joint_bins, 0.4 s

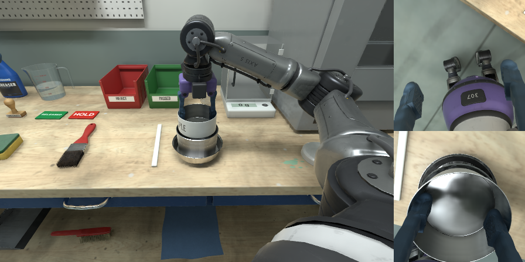R joints 79 71 -58 112 -91 111 -101, 426 -398 122, 8 -7 -99, -64 -77 0, 69. L joints 146 -2 -120 61 -29 98 -128, 445 -9 341, 0 0 -100, 0 -100 0, 100. Torso joints 165. Camera 102 -64 393, 58 -59 -56, -72 -70 0

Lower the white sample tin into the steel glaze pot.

116 132 123 133 121 114 128 217 128 128 128 128 128 128 128 255 128
